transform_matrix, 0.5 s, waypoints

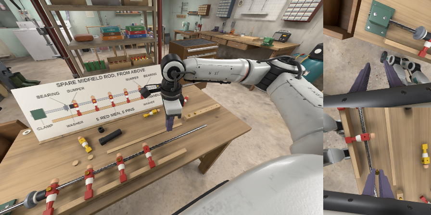R 399 -188 974, 0 -1 -100, 96 -30 0, 11. L 239 418 965, -12 -5 -99, 47 -88 -1, 42. Base. Head -25 42. Camera 146 -35 1349, 67 -31 -67, -42 -91 0
right matrix: 0.296 0.955 -0.003 0.399 0.955 -0.296 -0.012 -0.188 -0.012 0.000 -1.000 0.974; gripper: 0.011
left matrix: 0.877 0.466 -0.121 0.239 0.463 -0.885 -0.053 0.418 -0.132 -0.009 -0.991 0.965; gripper: 0.042
base: 0.000 0.000 0.000
head: -0.435 0.732

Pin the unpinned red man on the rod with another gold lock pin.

right matrix: -0.235 0.972 -0.006 0.376 0.972 0.235 -0.007 -0.078 -0.005 -0.007 -1.000 0.974; gripper: 0.000
left matrix: 0.877 0.466 -0.120 0.239 0.463 -0.885 -0.054 0.418 -0.132 -0.008 -0.991 0.965
